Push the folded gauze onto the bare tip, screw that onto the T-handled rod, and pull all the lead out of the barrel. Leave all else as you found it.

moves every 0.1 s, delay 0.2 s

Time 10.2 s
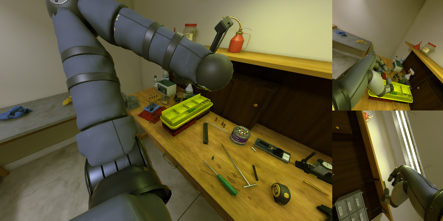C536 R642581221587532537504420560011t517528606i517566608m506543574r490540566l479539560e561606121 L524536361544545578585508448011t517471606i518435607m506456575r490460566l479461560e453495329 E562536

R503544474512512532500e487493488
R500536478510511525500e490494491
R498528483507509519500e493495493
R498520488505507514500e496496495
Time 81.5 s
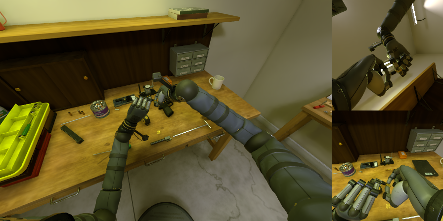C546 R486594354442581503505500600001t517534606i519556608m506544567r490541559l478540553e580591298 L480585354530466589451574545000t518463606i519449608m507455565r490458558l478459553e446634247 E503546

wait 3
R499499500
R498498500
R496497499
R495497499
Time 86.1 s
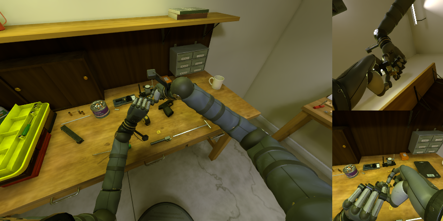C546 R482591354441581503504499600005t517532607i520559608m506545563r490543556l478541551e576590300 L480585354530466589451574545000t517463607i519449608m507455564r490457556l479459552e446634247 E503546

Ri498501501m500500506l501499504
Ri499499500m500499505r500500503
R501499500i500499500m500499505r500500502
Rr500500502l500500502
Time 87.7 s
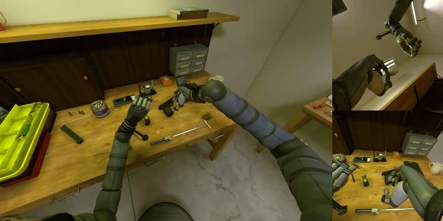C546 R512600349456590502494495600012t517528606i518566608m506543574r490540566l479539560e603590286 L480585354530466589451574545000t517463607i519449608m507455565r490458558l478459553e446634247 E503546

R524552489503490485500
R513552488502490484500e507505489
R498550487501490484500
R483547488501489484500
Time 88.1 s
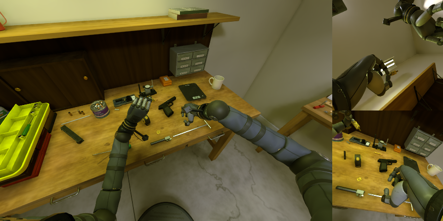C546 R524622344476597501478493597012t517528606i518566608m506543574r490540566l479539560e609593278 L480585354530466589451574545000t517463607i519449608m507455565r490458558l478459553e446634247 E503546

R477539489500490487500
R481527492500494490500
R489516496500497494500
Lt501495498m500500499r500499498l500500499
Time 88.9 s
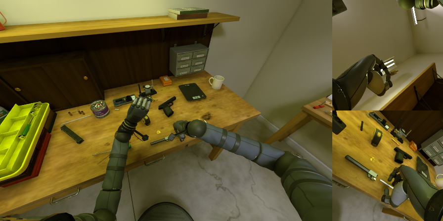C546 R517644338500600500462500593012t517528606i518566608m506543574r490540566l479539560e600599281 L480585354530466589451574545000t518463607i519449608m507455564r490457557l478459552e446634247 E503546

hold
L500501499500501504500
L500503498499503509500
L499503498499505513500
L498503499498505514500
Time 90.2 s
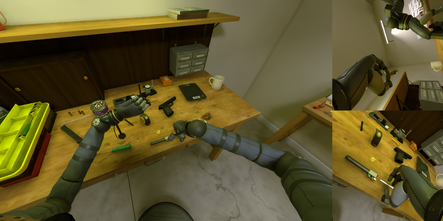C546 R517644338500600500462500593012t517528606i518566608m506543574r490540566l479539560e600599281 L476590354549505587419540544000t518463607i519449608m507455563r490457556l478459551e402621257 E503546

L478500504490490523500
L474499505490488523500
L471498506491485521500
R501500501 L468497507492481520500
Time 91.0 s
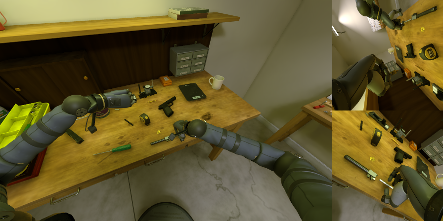C546 R518645340500600500462500593012t517528606i518566608m506543574r490540566l479539560e600599281 L451590359493543590401488498000t518463607i519449608m507455563r490457556l478459551e376590266 E503546

R508514514501501500500 L462493504503472512500
R507514512 L462492502505472510500
R504513507500501500500 L464492500507472509500
R501511503 L465492499509472508500
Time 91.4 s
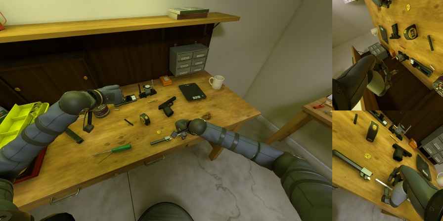C546 R521650345500600500464500593012t517528606i518566608m506543574r490540566l479539560e600600281 L432586361451535580413473459000t518463607i519449608m507455563r490457556l478459551e379592269 E503546

R500508500 L468492498511474506500
R500505500 L470493496513476505500
R500502500 L473494494514478504500
L476493494514480504500
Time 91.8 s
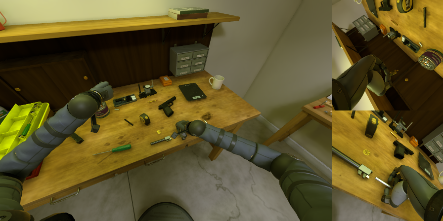C546 R522654346500600500464500593012t517528606i518566608m506543574r490540566l479539560e599601280 L419582360424521562434475429000t518463607i519449608m507455563r490457556l478459551e382595271 E503546

L479494494513482504500
L482495494513484503500
Ri499500501 L485495494512487503500
L488496494511490502500
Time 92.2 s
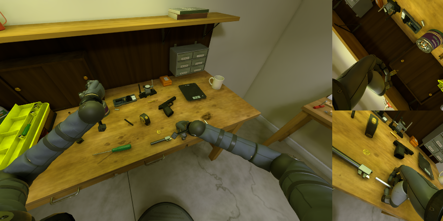C546 R522654346500600500464500593011t517528606i518565607m506543574r490540566l479539560e599601280 L407578356408505539461491408000t518463607i519449608m507455563r490457556l478459551e385600270 E503546

Ri499501501 L492497496507494501500
hold
hold
hold
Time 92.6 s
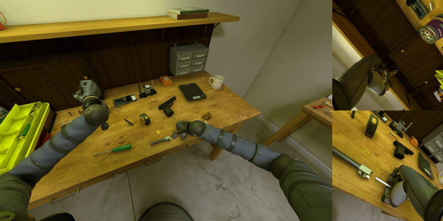C546 R522654346500600500464500593011t517528606i517566608m507543574r490540566l479539560e599601280 L403576354405500530470500405000t518463607i519449608m507455563r490457556l478459551e386601269 E503546

Rt500505500i500495500
hold
hold
Ri500495500
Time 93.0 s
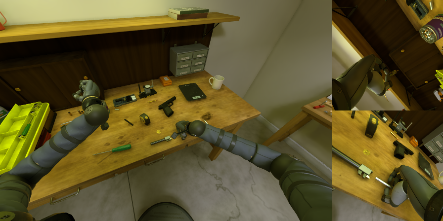C546 R522654346500600500464500593006t517531606i518562607m507543574r490540566l479539560e599601280 L403576354405500530470500405000t518463606i519448608m507455563r490457556l478459551e386601269 E503546

Rt500501500
Rt500502500i500496500
Rt500503500i500496501
Rt500504500i500496501
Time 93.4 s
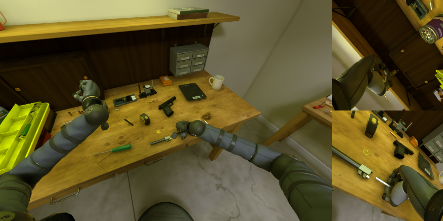C546 R522654346500600500464500593002t517533606i518558607m507543574r490540566l479539560e599601280 L403576354405500530470500405000t518463606i519448608m507455563r490457556l478459551e386601269 E503546

Rt500499500i500498500
Rt501501499i501499499
Rt501504497i501497497m500500497r500501498l500500498
Rt501506497i501495497r500500497l501500497
Rm500500497r500500497 L500500500
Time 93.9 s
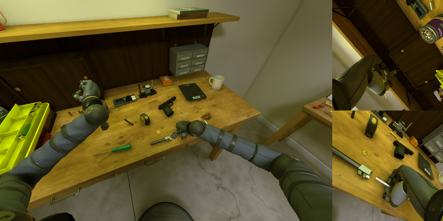C546 R522654346500600500464500593000t518535606i519556607m507543573r490540565l479539559e599601280 L403576354405500530470500405000t518463606i519448608m507455563r490457556l478459551e386601269 E503546

Ri501495498m500500497r500500497l501501497
Rt501505498m500500497r500500497
Rm500500497r500500497l500500498 Li501506496r499500499
Ri500495498m500500497r500500497l500500498
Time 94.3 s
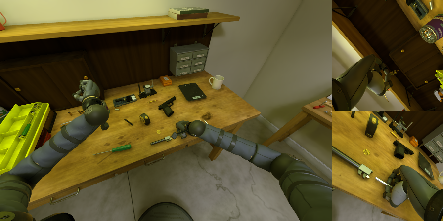C546 R522654346500600500464500593000t518536606i519555607m507543569r490540561l479540555e599601280 L403576354405500530470500405000t518463606i519448608m507455563r490457556l478459551e386601269 E503546

R499500499
R496499498m500500497r500501497l500501498
R494498497
R493497497
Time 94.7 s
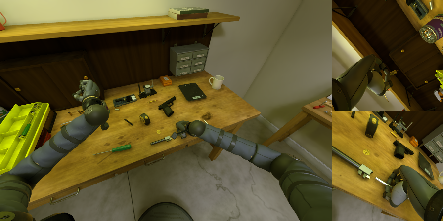C546 R521654346500600500464500593000t518536606i519555607m507544566r490540558l479540553e599601280 L403576354405500530470500405000t518463606i519448608m507455563r489457556l478459551e386601269 E503546

R495497498t500506498i501494497m500501498r500501499l500501499
R497498499
hold
Rr499501499
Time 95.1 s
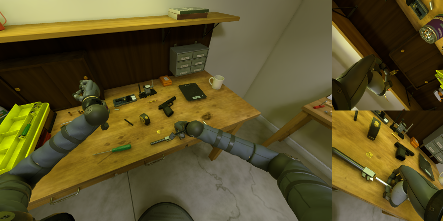C546 R519653345501600500464500593000t517536606i519555608m507544563r490542557l478541551e597602281 L403576354405500530470500405000t518463606i519448608m507455563r489457556l478459551e386601269 E503546

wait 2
R498499499
R497499498
R496500497
R496500497
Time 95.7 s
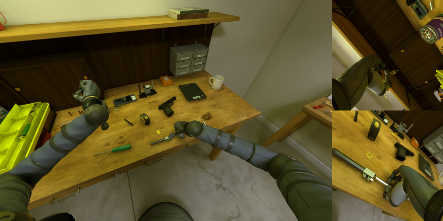C546 R518652344500600500464500593000t517536606i519555608m507545563r490542556l478542551e597602281 L403576354405500530470500405000t518463606i519448608m507455563r489457556l478459551e386601269 E503546

R497500498
Lt500497498i501506495
R499500499
R499501499
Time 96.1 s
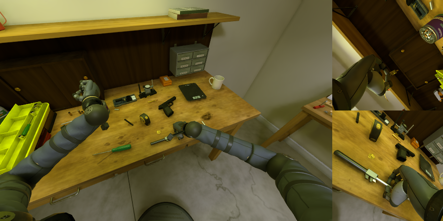C546 R517653344500600500464500593000t517536606i519555608m507545563r490542556l478542551e596603281 L403576354405500530470500405000t518463606i519448608m507455563r489457556l478459551e386601269 E503546

R499501500
R499500501
R499499501
R499498501
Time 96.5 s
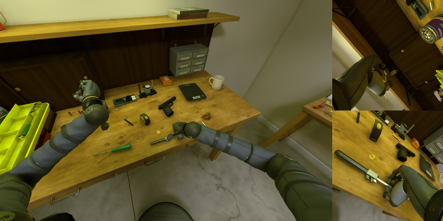C546 R516653344500600500464500593000t517536606i519555608m507545563r490542556l478542551e596603281 L403576354405500530470500405000t518463606i519449608m507455563r489457556l478459551e386601269 E503546

R500498500i502493496r500501500
R500498498
hold
R500500498
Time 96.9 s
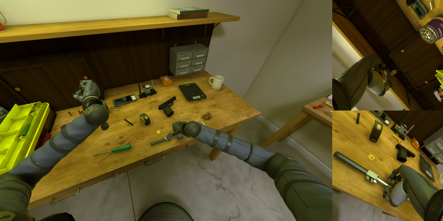C546 R516652344500600500464500593000t517536606i520555608m507545563r490543556l478542551e596603281 L403576354405500530470500405000t518463606i519449608m507455563r489457556l478459551e386601269 E503546

R500502498
R499502499
R498501500
R496499499
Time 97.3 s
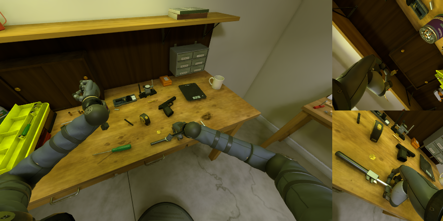C546 R516653343500600500464500593000t517536606i520555608m507545563r490543556l478542551e596603281 L403576354405500530470500405000t518463606i519449608m507455563r489457556l478459551e386601269 E503546

R493499498
R491499496
R490500496
R490500496
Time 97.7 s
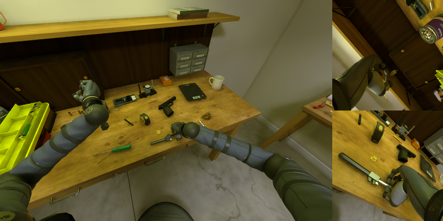C546 R513653342500600500464500593000t517536606i520555608m507545563r490543556l478542551e594604282 L403576354405500530470500405000t518463606i519449608m507455563r489457556l478459551e386601269 E503546

R492500496
R493500496
R495500498
R498500499
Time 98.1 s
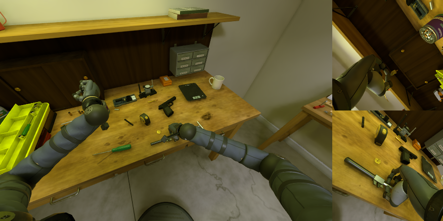C546 R510653341500600500464500593000t517536606i520555608m507545563r490543556l478542551e591605282 L403576354405500530470500405000t518463606i519449608m507455563r489457556l478459551e386601269 E503546

hold
hold
Rt502505498i500493495
hold
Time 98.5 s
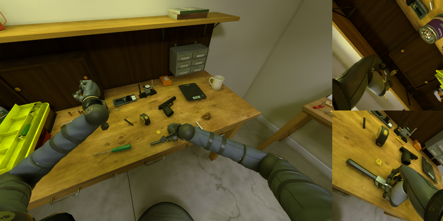C546 R509653341500600500464500593000t517536606i520555608m507545563r490543556l478542551e591605282 L403576354405500530470500405000t518463606i519449608m507455563r489457556l478459551e386601269 E503546

hold
Rt501503499i501497498
R500500500t499500500i501500500
Rt499499500i500502500
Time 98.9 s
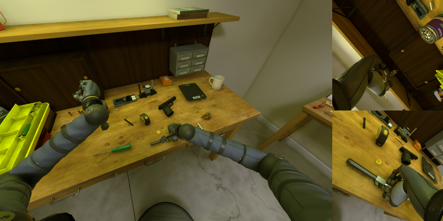C546 R509653341500600500464500593000t518536606i519555608m507545563r490543556l478542551e591605282 L403576354405500530470500405000t518463606i519449608m507455563r489457556l478459551e386601269 E503546

Rt500497500i500503500
Rt500496501i500504500
Rt500493500i499508500m500499503r500499502l500499501
Ri499506500m500499506r500500504l500499504
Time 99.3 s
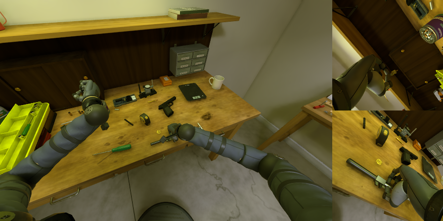C546 R509653341500600500464500593003t517533607i520558608m507545563r490543556l478542551e591605282 L403576354405500530470500405000t518463606i519449608m507455563r489457556l478459551e386601269 E503546

Ri499504500m500500506r500499504l500499503
Rt500501500i499501500m500500506r500497504l501499505
Rt500502500m500500505r500498504l501499504
R500499500m500500504r500499505l501499504
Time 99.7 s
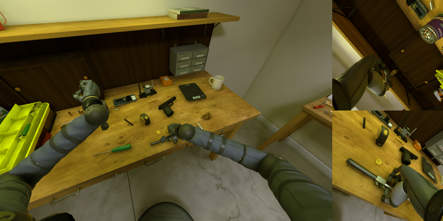C546 R509653341500600500464500593011t517528606i518564608m507544570r490541561l478540555e591605282 L403576354405500530470500405000t518463606i519449608m507455563r489457556l478459551e386601269 E503546

R500498500l500500502
R505495502
R513492505
R527491510
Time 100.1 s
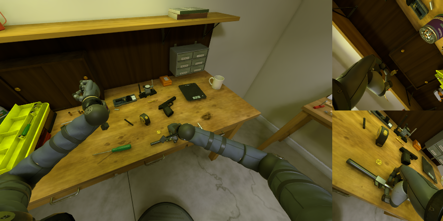C546 R510652341500600500464500593009t517529606i518564608m507544574r490540566l478539559e592605282 L403576354405500530470500405000t518463606i519449608m507455563r489457556l478459551e386601269 E503546

R541493515500499501500e530483493
R552495520e535478491
R558497523
R560498523500499500500
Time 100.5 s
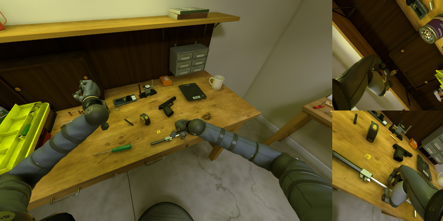C546 R526649347500600500463500593009t517530606i518564608m507544574r490540566l478539559e603598280 L403576354405500530470500405000t518463606i519449608m507455563r489457556l478459551e386601269 E503546

R559498523 L500500500
R555501521500499500500
R547506518
R533509513
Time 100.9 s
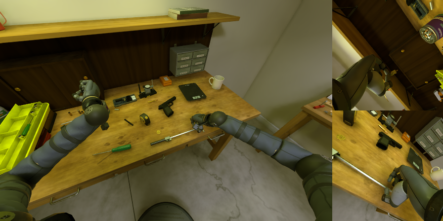C546 R550649356500600500462500593009t517530606i518564608m507544574r490540566l478539559e613591275 L403576354405500530470500405000t518463606i519449608m507455563r489457556l478459551e386601269 E503546

R516510507
R498509500
R484505494
R474502489
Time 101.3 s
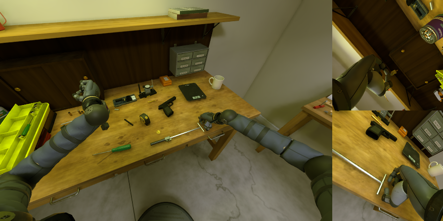C546 R559652360500600500462500592009t517530606i518564608m507544574r490540566l478539559e615590273 L403576354405500530470500405000t518463606i519449608m507455563r489457556l478459551e386601269 E503546

R467501487
R462501485e488509506
R459500484e487509507
R456500482
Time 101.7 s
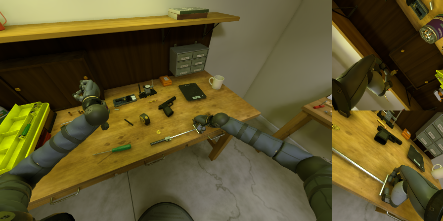C546 R546653355500600500462500593009t517530606i518564608m507544574r490540566l478539559e611594275 L403576354405500530470500405000t518463606i519449608m507455563r489457556l478459551e386601269 E503546

R454500481
R455500481
R456500481
R461500483
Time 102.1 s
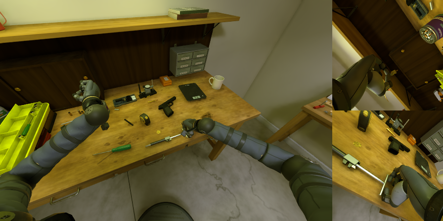C546 R527653347500600500462500593009t517530606i518564608m507544574r490540566l478539559e603600278 L403577354405500530470500405000t518463606i519449608m507455563r489457556l478459551e386601269 E503546

R469500487
R479499491
R488500494
R494500497
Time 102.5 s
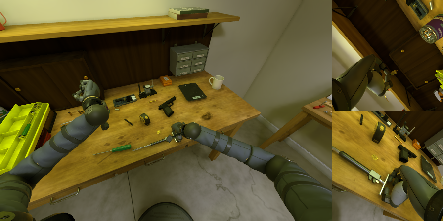C546 R513653341500600500462500593009t517530606i518564608m507544574r490540566l478539559e594605280 L403577354405500530470500405000t518463606i519449608m507455563r489457556l478459551e386601269 E503546

hold
R500500500
hold
hold
hold
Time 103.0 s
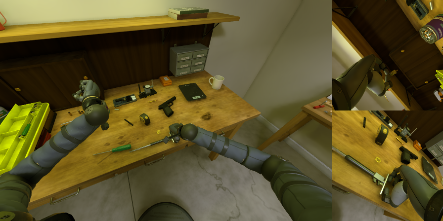C546 R512653341500600500462500592009t517530606i518564608m507544574r490540566l478539559e593605281 L403577354405500530470500405000t518463606i519449608m507455563r489457556l478459551e386601269 E503546

Ri500500499
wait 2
R500495500500501500500t500499500i500502500
R499490499e500496504
R490486496500502500500t500499500e494497508
R479484492500502500500t500499500e485500510
R462486486e471506512
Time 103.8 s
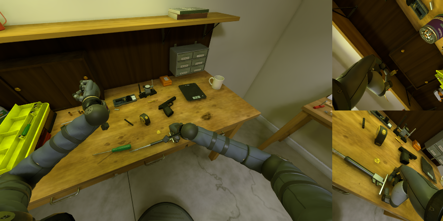C546 R511650341500600500463500593011t517529606i518566607m507544574r490540566l478539559e592604282 L403576354405500530470500405000t518463606i519449608m507455563r489457556l478459551e386602269 E503546

R450491481500501500500e460509512
R443496478
R443499478
R446503479
